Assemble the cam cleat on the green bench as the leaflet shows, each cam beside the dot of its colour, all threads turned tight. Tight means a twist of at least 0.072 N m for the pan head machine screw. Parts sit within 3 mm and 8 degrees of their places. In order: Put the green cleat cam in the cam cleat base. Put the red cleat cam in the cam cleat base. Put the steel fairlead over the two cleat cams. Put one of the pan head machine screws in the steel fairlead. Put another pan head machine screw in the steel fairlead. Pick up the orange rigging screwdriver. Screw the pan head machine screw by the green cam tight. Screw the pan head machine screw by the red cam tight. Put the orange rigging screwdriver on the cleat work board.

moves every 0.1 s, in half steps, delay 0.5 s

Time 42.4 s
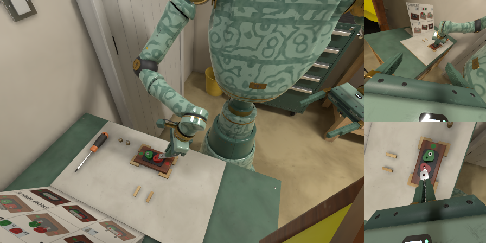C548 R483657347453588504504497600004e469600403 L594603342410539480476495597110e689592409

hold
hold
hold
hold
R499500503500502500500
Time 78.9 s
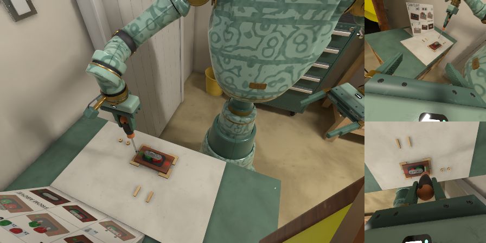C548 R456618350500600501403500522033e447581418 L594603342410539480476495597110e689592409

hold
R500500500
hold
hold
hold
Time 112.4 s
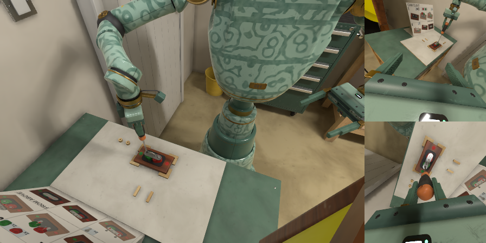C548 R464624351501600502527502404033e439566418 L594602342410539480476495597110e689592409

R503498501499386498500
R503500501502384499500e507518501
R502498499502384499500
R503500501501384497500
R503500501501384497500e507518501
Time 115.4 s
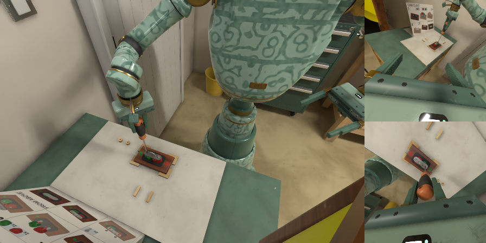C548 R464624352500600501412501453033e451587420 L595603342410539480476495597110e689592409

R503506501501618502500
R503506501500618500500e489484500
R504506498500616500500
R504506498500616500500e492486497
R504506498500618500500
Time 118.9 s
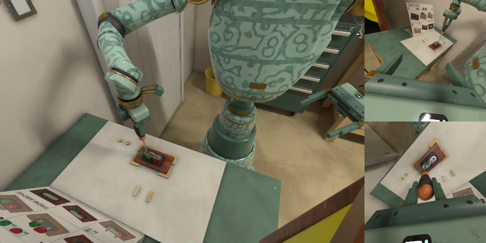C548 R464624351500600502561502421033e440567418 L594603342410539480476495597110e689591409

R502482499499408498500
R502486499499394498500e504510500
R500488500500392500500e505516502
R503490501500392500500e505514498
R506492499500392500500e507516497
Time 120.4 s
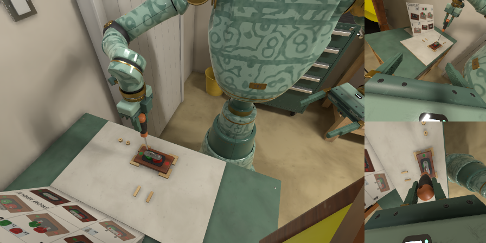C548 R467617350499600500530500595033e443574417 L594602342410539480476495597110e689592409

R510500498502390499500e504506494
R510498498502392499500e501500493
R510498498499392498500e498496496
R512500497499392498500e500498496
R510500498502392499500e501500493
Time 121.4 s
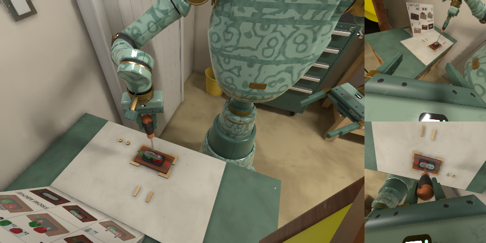C548 R473618349500600500404500472033e448582414 L594602342410539480476495597110e689591409

hold
hold
hold
hold
hold
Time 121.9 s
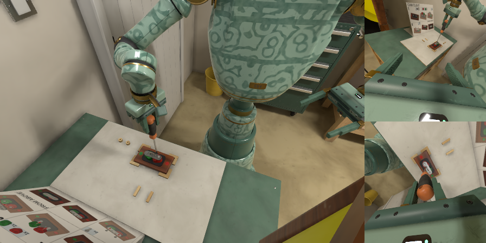C548 R475618348500600500436500423033e450584413 L594603342410539480476495597110e689592409

R504510498
R507522497
R505522498
R502514499e516520502
R500506500e509512500
R500502500
hold
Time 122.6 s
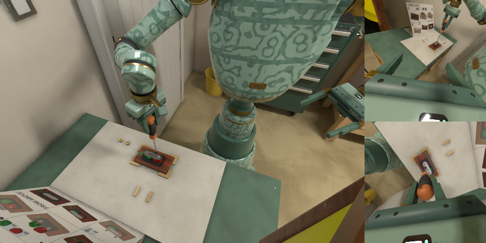C548 R475619348500600500437500423033e452586413 L594603342410539480476495597110e689592409

hold
hold
R500502500
R502506499
R500508500500508500500
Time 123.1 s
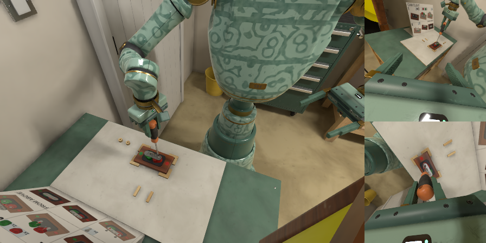C548 R476622348500600500437500423033e454589413 L594603342410539480476495597110e689592409

R499506503500548500500
R499506503501590502500e488486503
R499506503501610502500
R499506503501614502500e484480503
R499506503501616502500
R502504504501614502500e485480500
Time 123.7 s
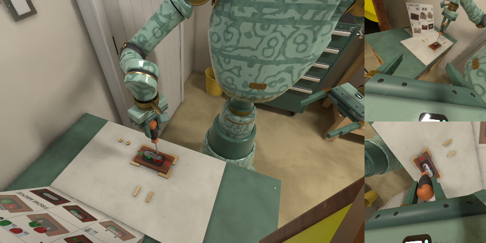C548 R476623348500600500426500433033e453589413 L595603342410539480476495597110e689592409

R501504502501616502500
R501506502501616502500e488482497
R501506502501616502500
R501506502501614502500e492486497
R500506500503614501500
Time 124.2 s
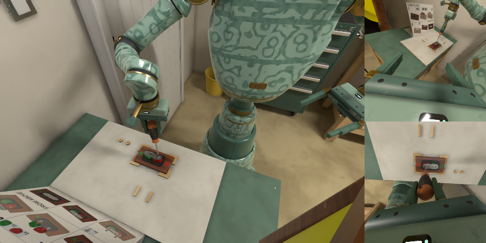C548 R476623348501600499405501532033e449583414 L595603342410539480476495597110e689592409

R500506500502616499500e493488494
R501506502500616500500
R503506501501616502500
R502506499502616499500e498492495
R499506498502614499500
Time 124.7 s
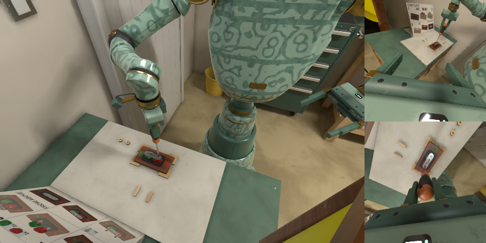C548 R477623348500600499483501599033e446578413 L595602342410539480476495597110e689592409

R500506500500614500500
R500506500500614500500
R500506500500614500500e497494499
R497506499499616498500
R497506499499616498500
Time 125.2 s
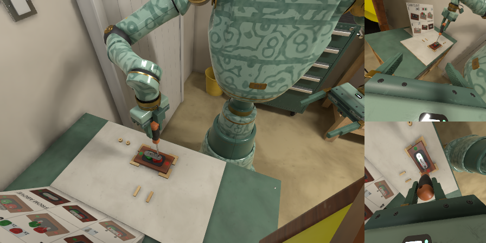C548 R477623347500600500572500569033e444575412 L594602342410539480476495597110e689592409

R498506501500616500500e497494499
R498506501500614500500
R498506501500606500500
R498506501500568500500
hold
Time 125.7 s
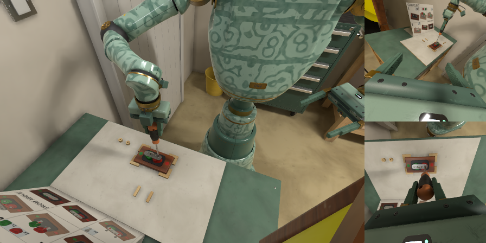C548 R477623347500600500595500470033e443571411 L594603342410539480476495597110e689591409

hold
hold
R500496500500496500500
R500490500500482500500
R502490499500442500500e501506502
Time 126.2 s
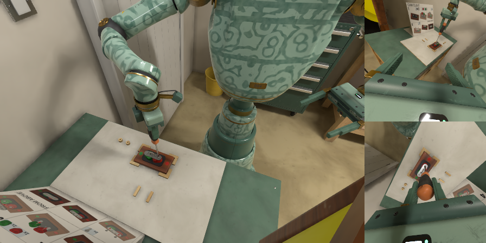C548 R476623347500600500542500409033e442569410 L594603342410539480476495597110e689591409

R503494501500404500500e505514502
R503498503500388500500
R503500501502384499500
R503500501502384499500
R503498501500384500500e508516503
R502500504500382500500
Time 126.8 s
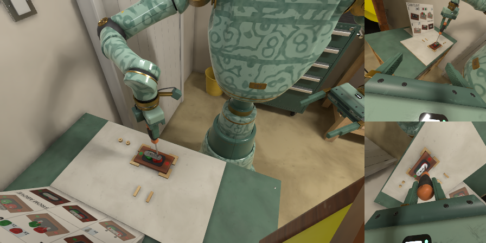C548 R476622347500600500567500426033e442570411 L594603342410539480476495597110e689592409

R500500504500384500500
R501500502500384500500e508516503
R501498502500382500500
R499498503501384502500e509518505
R499498503500384500500
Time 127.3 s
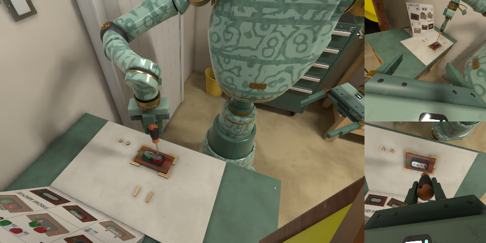C548 R477622347500600500599500515033e443572411 L594603342410539480476495597110e689591409

R499500503502384499500e511520504
R497500503500382500500
R498500501500382500500e512522503
R498500501500382500500
R498500501500384500500e516524502
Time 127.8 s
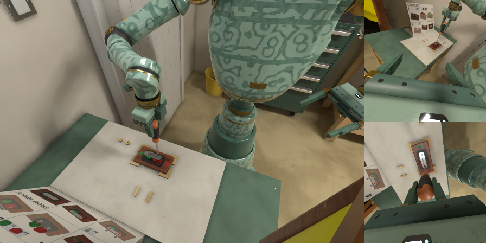C548 R477622348500600500531500595033e445576412 L594603342410539480476495597110e689591409

R497498499500384500500
R499500498500384500500
R497500499500382500500
R499498498500382500500e505506498
R499500498502390499500e501500497
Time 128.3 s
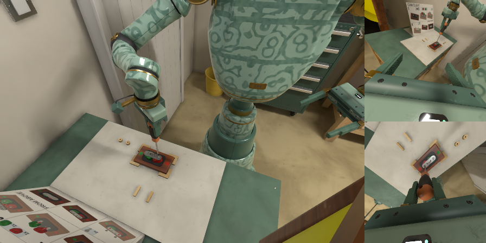C548 R476622348500600500429500570033e448582413 L594603342410539480476495597110e689592409

R500508500500432500500
R501514502500486500500
R501510502500546500500
R499506503500594500500
R499504503501616502500e482478499
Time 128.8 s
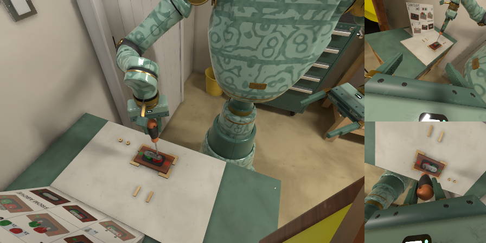C548 R476622348500600500405500468033e451586413 L594603342410539480476495597110e689592409

R501506502501620502500
R501506502501620502500e488482499
R501506502500622500500
R501506502500622500500
R501506502502620499500e491486495
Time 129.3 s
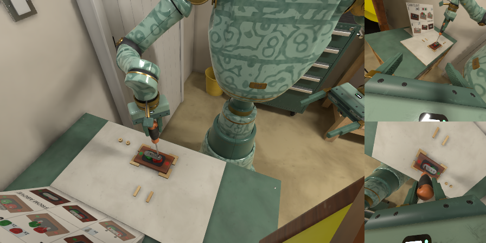C548 R476623348500600499404500473033e450585414 L595603342410539480476495597110e689591409

R503506501502620499500
R503506501500620500500
R503506501500620500500e496490495
R502506499502620499500
R501506497502622499500
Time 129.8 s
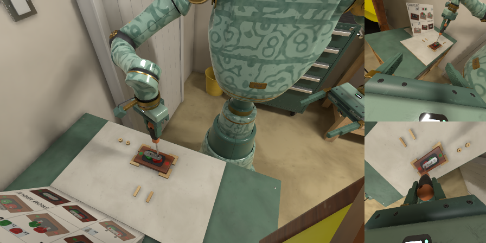C548 R477623348500600499443501582033e446578413 L594603342410539480476495597110e689592409

R500506500499622498500e497492497
R500506500499620498500
R500506500499620498500
R499506498499620498500
R499506498499622498500e497494499
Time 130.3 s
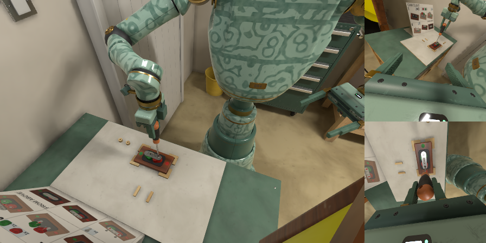C548 R477623348499600499538501593033e444575412 L594603342410539480476495597110e689592409

R499506498499620498500
R499506498500622500500
R497506499497620499500
R498506501497612499500
R498506501498572501500e501502502
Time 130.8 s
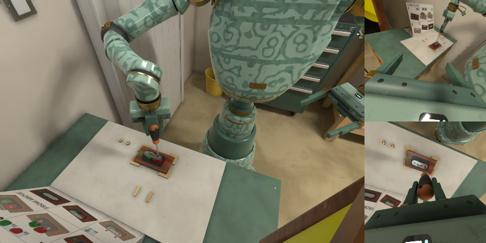C548 R477623347499600500600501506033e442571411 L594603342410539480476495597110e689592409

R499506498500528500500
hold
hold
R500496500497496499500
R500490500497482499500
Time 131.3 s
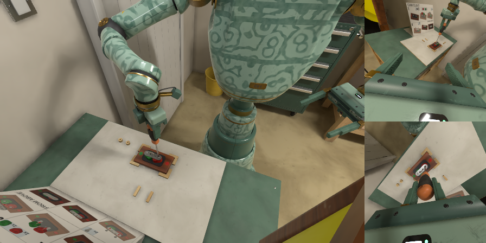C548 R477623347500600500546500411033e441569410 L594602342410539480476495597110e689592409

R502488499500444500500
R503494501500406500500
R503498501502386499500e505512502
R503500501502384499500
R501500502500384500500
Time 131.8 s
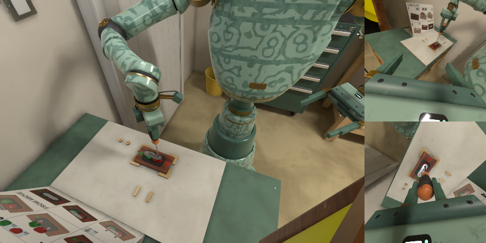C548 R477623347500600500542500409033e441569410 L594603342410539480476495597110e689592409

R501500502500382500500e506514504
R502498504501382502500
R502498504501384502500
R501500502500384500500e508516503
R501500502502382499500
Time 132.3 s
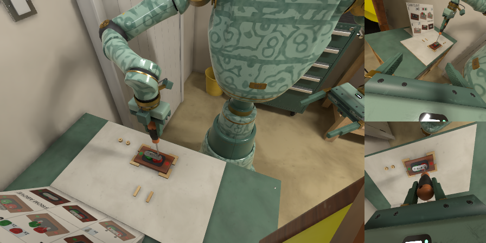C548 R477622347500600500596500470033e442570410 L594602342410539480476495597110e689591409

R499500503502382499500e509518505
R499498503500384500500
R499500503500384500500e509518505
R499500503500384500500
R498500501500382500500e511522506
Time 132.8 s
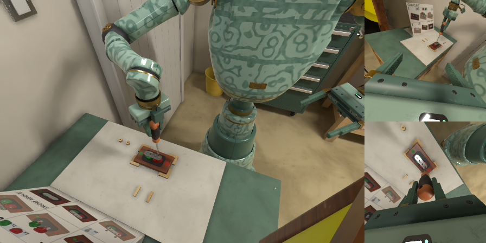C548 R477622347500600500569500572033e444574411 L594603342410539480476495597110e689591409

R498498501500382500500
R498498501500384500500e514522502
R497498499500382500500
R497500499502382499500e520526500
R497500499502384499500
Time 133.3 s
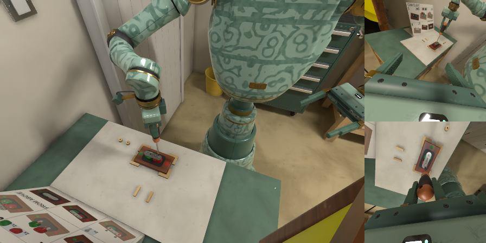C548 R477622348500600500467500594033e446578412 L594603342410539480476495597110e689592409

R499500498500384500500e508510499
R500500500500390500500
R500506500500432500500
R502514499500486500500
R501510502500546500500
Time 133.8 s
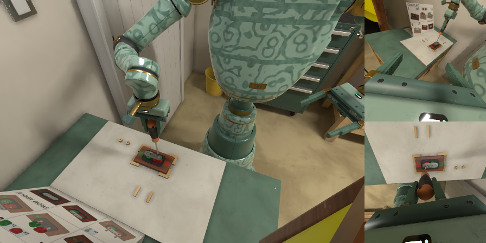C548 R476622348500600500400500501033e451586413 L594602342410539480476495597110e689591409

R499506503500594500500e488488503
R499506503500616500500
R502504504501620502500e485480500
R502504504501620502500
R501504502500620500500
